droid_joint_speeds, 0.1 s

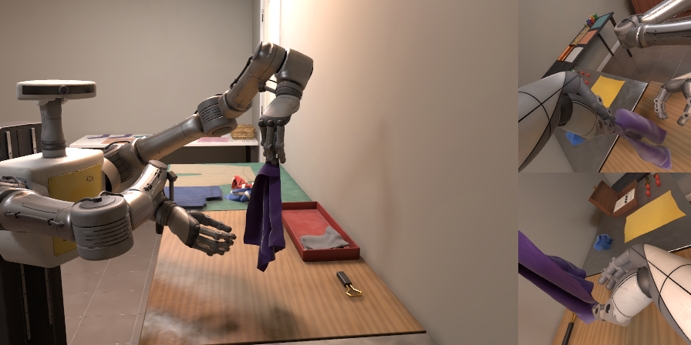R joints 86 39 -66 131 -152 115 6, 580 -24 177, 81 51 -30, 47 -86 -20, 34, tips 14 26 134, 25 76 135, 7 76 135, -12 76 131. L joints 111 31 -58 48 123 -93 -41, 690 -16 373, 1 0 -100, 9 100 0, 0, tips 17 -41 136, 24 -52 135, 9 -53 137, -11 -51 131. Torso joints 558. Base. Camera 997 -1060 571, -30 93 -21, 95 31 1

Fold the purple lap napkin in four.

[0.00, 0.00, 0.00, 0.00, 0.00, 0.00, 0.00, 0.67, 0.000, 0.000, 0.000, 0.000, 0.000, 0.000, 0.000, 0.000, 0.000, 0.000, 0.000, 0.000, -0.01, 0.03, 0.00, 0.09, 0.01, 0.03, 0.05, 1.00, 0.000, 0.000, 0.000, 0.000, 0.000, 0.000, 0.000, 0.000, 0.000, 0.000, 0.000, 0.000, 0.000, 0.000, 0.000, 0.00]
